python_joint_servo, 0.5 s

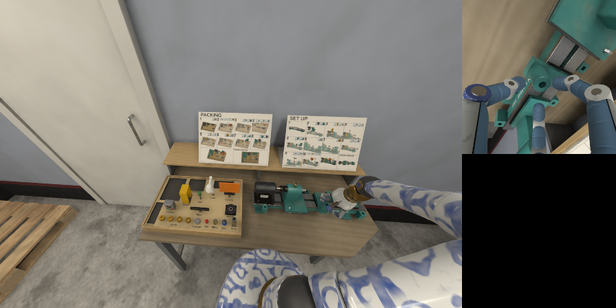R joints 85 42 54 113 -44 32 -8, 439 -291 142, 29 -1 -96, 96 1 29, 42, tips 0 -29 147, 25 15 146, -25 14 147. Torso joints 581. Base. Head 4 42. Camera 24 157 812, 74 5 -67, 7 -100 0
arm.servo_j([1.490, 0.735, 0.942, 1.980, -0.760, 0.560, -0.135])
arm.gripper.move(0.042)
arm.move_thumb(0.000, -0.029, 0.147)
arm.move_index(0.025, 0.015, 0.146)
arm.move_middle(-0.025, 0.014, 0.147)
torso.move(0.581)
base.move(0.000, 0.000, 0.000)
head.move(0.068, 0.733)

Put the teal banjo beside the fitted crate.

arm.servo_j([1.445, 0.764, 0.890, 1.978, -0.788, 0.513, -0.101])
arm.move_index(0.025, 0.014, 0.146)
arm.move_middle(-0.025, 0.014, 0.146)
